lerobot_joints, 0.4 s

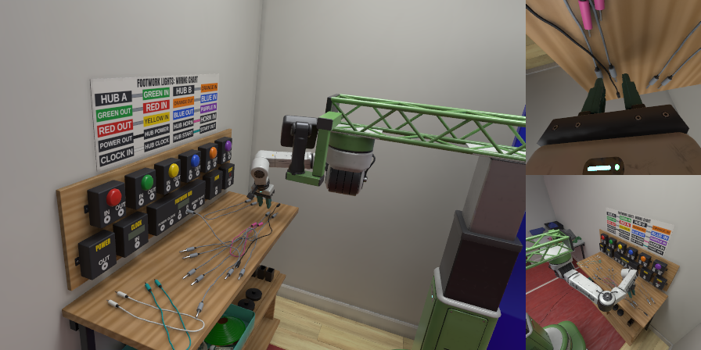R joints 83 81 -96 99 -124 94 -70, 713 -340 76, -2 -42 -91, 100 -6 1, 32. Torso joints 420. Base. Camera 210 1095 753, 32 -89 -33, -92 -37 9
{"j1.pos": 83.1, "j2.pos": 80.9, "j3.pos": -96.0, "j4.pos": 98.6, "j5.pos": -123.6, "j6.pos": 93.8, "j7.pos": -69.9, "grip.pos": 34, "t1.pos": 419.8, "forward.pos": 0.0, "left.pos": 0.0, "turn_left.pos": 0.0}

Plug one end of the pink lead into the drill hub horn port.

{"j1.pos": 72.7, "j2.pos": 83.8, "j3.pos": -98.8, "j4.pos": 101.8, "j5.pos": -116.7, "j6.pos": 99.2, "j7.pos": -48.5, "grip.pos": 34, "t1.pos": 419.2, "forward.pos": 0.0, "left.pos": 0.0, "turn_left.pos": 0.0}
